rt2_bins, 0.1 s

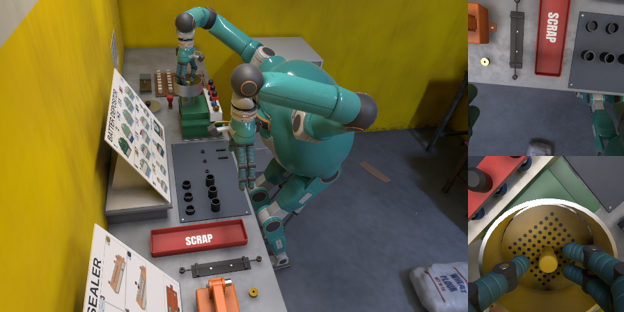R 430 -180 212, -2 3 -100, 68 73 1, 32, tips 0 -25 146, 12 24 147, -12 24 147. L 394 464 301, 0 0 -100, 0 -100 0, 126, tips 0 75 145, 12 -74 147, -12 -74 147. Base. Camera 606 1088 862, -23 -74 -63, -97 25 7

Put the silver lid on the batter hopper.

0 128 128 130 128 128 128 189 128 128 128 128 128 128 128 128 128 128 128 128 128 128 128 0 128 128 128 128 128 128 128 128 128 128 128 128
